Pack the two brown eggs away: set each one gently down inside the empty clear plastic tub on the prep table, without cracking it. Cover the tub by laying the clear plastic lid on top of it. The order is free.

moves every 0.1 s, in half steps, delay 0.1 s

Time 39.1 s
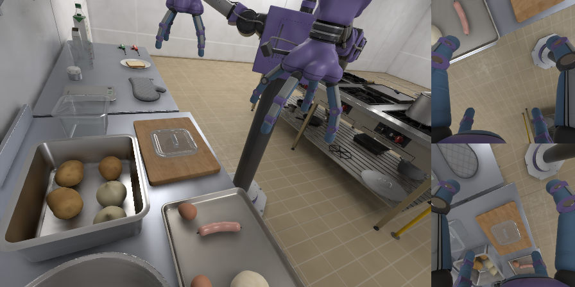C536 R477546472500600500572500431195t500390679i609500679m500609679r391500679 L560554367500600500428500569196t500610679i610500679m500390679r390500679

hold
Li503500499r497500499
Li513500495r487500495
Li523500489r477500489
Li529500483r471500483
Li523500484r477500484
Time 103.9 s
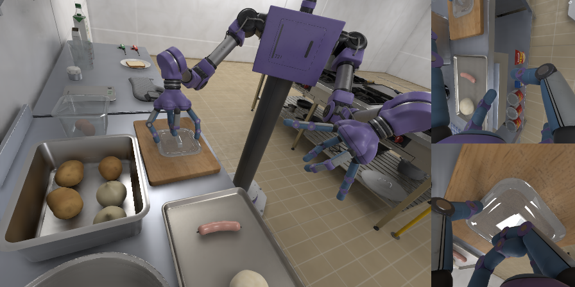C536 R483617410514594468592500540134t500438678i486500653m499591679r525500613 L592590367440579507535519592045t500532679i643500660m500468679r354500658

R496456499
R490442500
R478428498
R470422499
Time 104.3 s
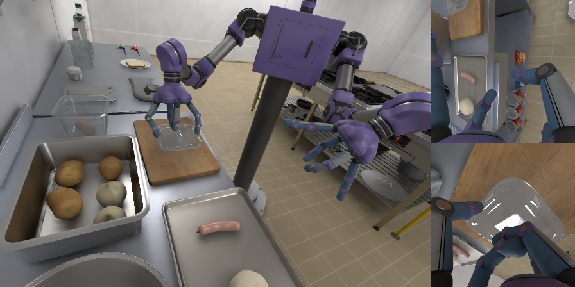C536 R482609410514594468592500540134t500438678i486500653m501592679r525500613 L592590367440579507535519592045t500532679i643500660m500468679r354500658

R459424501500502500500
R449430502
R437440502500502500500
R427452500500502500500
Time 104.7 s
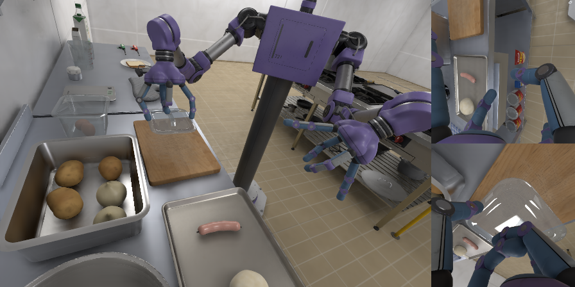C536 R473593411513594468592500539134t500438678i486500653m501592679r525500613 L592590367440579507535519592045t500532679i643500660m500468679r354500658

R419468501500504500500
R415478502500504500500
R413484502500504500500
R412488504
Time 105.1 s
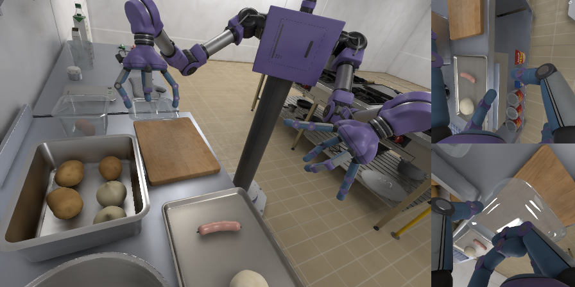C536 R456585411513594468593499537134t500438678i486500653m501592679r525500613 L592590367440579507535519592045t500532679i643500660m500468679r354500658

R413492502500504502500
R411494501500504502500
R413498502500504502500
R413498502500504502500
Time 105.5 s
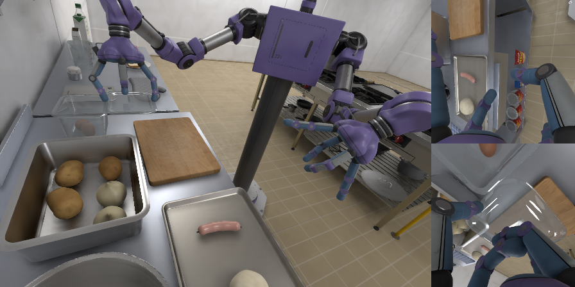C536 R437583412513594468594499535134t500438678i486500653m501592679r525500613 L592590367440579506535519592045t500532679i643500660m500468679r354500658

R410500503500504502500
R411502501499504504500
R417506498501506506500
R426508496503506507500
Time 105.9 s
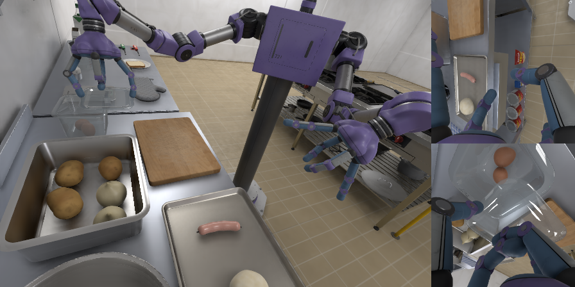C536 R418583412513594468594498533134t500438678i486500653m501592679r525500613 L592590367440579506535519592045t500532679i643500660m500468679r354500658

R434510495503504507500
R443510499501504506500
R453508502497504506500
R463506506493502503500
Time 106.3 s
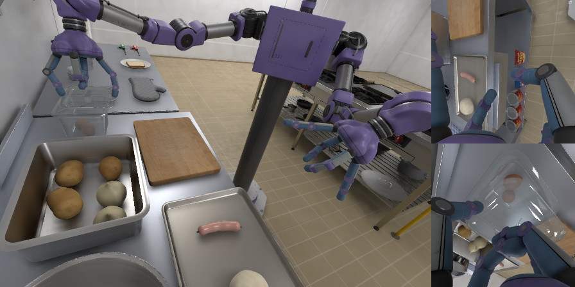C536 R404585412510595469595500531134t500438678i486500653m501592679r525500613 L592590367440579506535519592045t500532679i643500660m500468679r354500658

R477504504
hold
hold
hold
